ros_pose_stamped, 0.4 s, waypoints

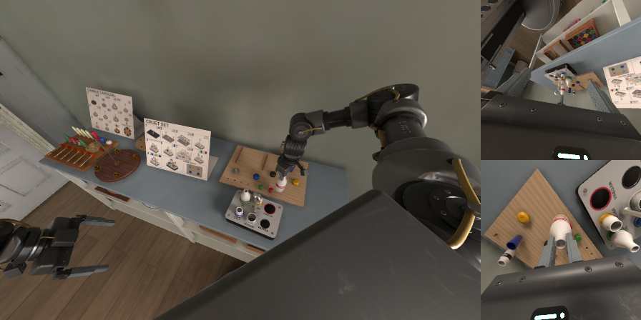R 421 -416 175, 1 -1 -100, -30 95 -1, 21. L 389 249 319, -7 -57 -82, 99 -13 0, 110. Base. Camera 119 -35 815, 58 -29 -76, -45 -89 0
right_pose: {position: {x: 0.4215, y: -0.4162, z: 0.1752}, orientation: {x: -0.152, y: 0.988, z: -0.004, w: 0.004}}
right_gripper: {position: 0.0207}
left_pose: {position: {x: 0.3887, y: 0.2492, z: 0.3194}, orientation: {x: 0.717, y: 0.629, z: -0.226, w: 0.200}}
left_gripper: {position: 0.1100}
base: {forward: 0.0000, left: 0.0000, turn_left: 0.000}

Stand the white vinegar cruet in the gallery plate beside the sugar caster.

right_pose: {position: {x: 0.3549, y: -0.3152, z: 0.1809}, orientation: {x: -0.345, y: 0.939, z: -0.003, w: 0.002}}
right_gripper: {position: 0.0000}
left_pose: {position: {x: 0.3888, y: 0.2493, z: 0.3193}, orientation: {x: 0.717, y: 0.628, z: -0.226, w: 0.200}}
base: {forward: 0.0000, left: 0.0000, turn_left: -0.001}
